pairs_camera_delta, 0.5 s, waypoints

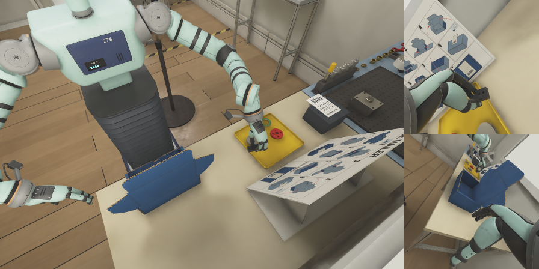R -379 194 571, 4 58 81, 100 -9 2, 81, tips 12 -11 103, 18 89 104, 3 90 105. L 197 45 723, 5 58 81, -53 -67 51, 10, tips 12 -27 105, 18 -50 106, 3 -48 105. Base. Camera 1463, -4 -58 -81

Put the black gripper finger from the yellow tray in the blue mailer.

R: position x=+0 y=+1 z=+0 thumb thumb_x=+0 thumb_y=+1 thumb_z=+0 index index_x=+0 index_y=+0 index_z=+0 middle middle_x=+0 middle_y=+0 middle_z=+0 | L: position x=-188 y=+8 z=-52 rotation rx=+1.5 ry=+18.7 rz=+27.2 grip=-10 thumb thumb_x=+3 thumb_y=-22 thumb_z=-8 index index_x=-1 index_y=+16 index_z=-6 middle middle_x=+0 middle_y=+5 middle_z=-2 | base forward=+0 left=+0 turn_left=+0.0
